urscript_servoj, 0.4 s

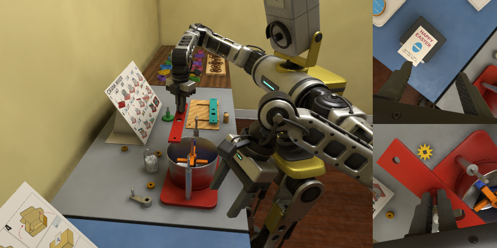R joints 113 46 -105 115 -74 86 27, 385 -167 219, 0 -1 -100, -64 77 0, 10. L joints 87 84 -60 115 90 -95 -139, 407 389 299, 38 -1 -93, 18 -98 8, 64. Torso joints 468. Base. Camera 567 745 705, -19 -84 -52, -98 22 0
servoj([1.9787, 0.7989, -1.8253, 2.0157, -1.2975, 1.5003, 0.4746]) # right
rq_move(233) # right
servoj([1.5198, 1.4667, -1.0514, 1.9995, 1.5715, -1.6584, -2.4259]) # left
rq_move(106) # left
set_torso([0.468])
set_base([0.000, 0.000, 0.0000])

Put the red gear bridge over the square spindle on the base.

servoj([1.9868, 0.5173, -1.7672, 1.8329, -1.2177, 1.4979, 0.5717]) # right
rq_move(254) # right
servoj([1.5191, 1.4684, -1.0518, 2.0021, 1.5722, -1.6558, -2.4249]) # left
set_torso([0.469])
set_base([0.000, 0.000, 0.0002])
